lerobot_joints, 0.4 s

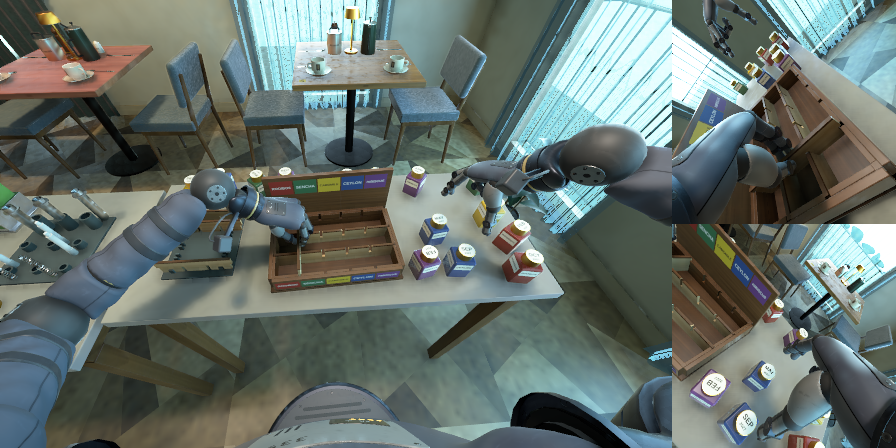R joints 66 84 -60 129 -107 64 -148, 450 -302 174, 0 0 -100, 96 29 0, 96, tips 15 -11 123, 23 106 124, 6 105 125, -10 40 66, -21 39 59. L joints 47 37 -52 105 83 -67 -43, 483 54 63, 11 -14 -98, 1 99 -14, 0, tips 16 -39 124, 24 -54 125, 7 -53 125, -10 -43 56, -22 -41 51. Torso joints 667. Base. Head -5 51. Camera 125 -6 553, 63 -5 -77, -9 -100 0
{"right_j1.pos": 66.0, "right_j2.pos": 83.5, "right_j3.pos": -60.1, "right_j4.pos": 129.3, "right_j5.pos": -106.8, "right_j6.pos": 64.1, "right_j7.pos": -148.1, "right_grip.pos": 100, "right_thumb_x.pos": 15.0, "right_thumb_y.pos": -11.2, "right_thumb_z.pos": 123.0, "right_index_x.pos": 23.2, "right_index_y.pos": 105.6, "right_index_z.pos": 124.3, "right_middle_x.pos": 5.9, "right_middle_y.pos": 105.5, "right_middle_z.pos": 125.3, "right_ring_x.pos": -10.2, "right_ring_y.pos": 39.9, "right_ring_z.pos": 66.3, "right_little_x.pos": -21.3, "right_little_y.pos": 38.7, "right_little_z.pos": 59.5, "left_j1.pos": 46.8, "left_j2.pos": 36.9, "left_j3.pos": -51.5, "left_j4.pos": 104.8, "left_j5.pos": 82.9, "left_j6.pos": -66.5, "left_j7.pos": -42.5, "left_grip.pos": 0, "left_thumb_x.pos": 15.7, "left_thumb_y.pos": -38.7, "left_thumb_z.pos": 124.4, "left_index_x.pos": 23.7, "left_index_y.pos": -54.3, "left_index_z.pos": 125.3, "left_middle_x.pos": 6.7, "left_middle_y.pos": -53.4, "left_middle_z.pos": 125.4, "left_ring_x.pos": -10.1, "left_ring_y.pos": -43.2, "left_ring_z.pos": 55.9, "left_little_x.pos": -22.0, "left_little_y.pos": -41.5, "left_little_z.pos": 51.3, "t1.pos": 666.6, "forward.pos": 0.0, "left.pos": 0.0, "turn_left.pos": 0.0, "pan.pos": -4.9, "tilt.pos": 50.8}

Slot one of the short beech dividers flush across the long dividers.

{"right_j1.pos": 66.0, "right_j2.pos": 83.5, "right_j3.pos": -60.1, "right_j4.pos": 129.2, "right_j5.pos": -106.8, "right_j6.pos": 64.0, "right_j7.pos": -148.2, "right_grip.pos": 100, "right_thumb_x.pos": 14.9, "right_thumb_y.pos": -12.0, "right_thumb_z.pos": 123.1, "right_index_x.pos": 22.6, "right_index_y.pos": 105.7, "right_index_z.pos": 124.2, "right_middle_x.pos": 5.9, "right_middle_y.pos": 105.3, "right_middle_z.pos": 125.3, "right_ring_x.pos": -10.0, "right_ring_y.pos": 39.8, "right_ring_z.pos": 66.7, "right_little_x.pos": -21.0, "right_little_y.pos": 38.7, "right_little_z.pos": 59.3, "left_j1.pos": 44.8, "left_j2.pos": 39.1, "left_j3.pos": -50.3, "left_j4.pos": 109.3, "left_j5.pos": 80.4, "left_j6.pos": -62.8, "left_j7.pos": -42.6, "left_grip.pos": 0, "left_thumb_x.pos": 16.9, "left_thumb_y.pos": -54.4, "left_thumb_z.pos": 118.7, "left_index_x.pos": 22.6, "left_index_y.pos": -48.3, "left_index_z.pos": 123.2, "left_middle_x.pos": 5.4, "left_middle_y.pos": -42.5, "left_middle_z.pos": 119.4, "left_ring_x.pos": -10.2, "left_ring_y.pos": -43.5, "left_ring_z.pos": 55.7, "left_little_x.pos": -21.3, "left_little_y.pos": -40.6, "left_little_z.pos": 51.9, "t1.pos": 666.5, "forward.pos": 0.0, "left.pos": 0.0, "turn_left.pos": 0.0, "pan.pos": -4.8, "tilt.pos": 50.7}
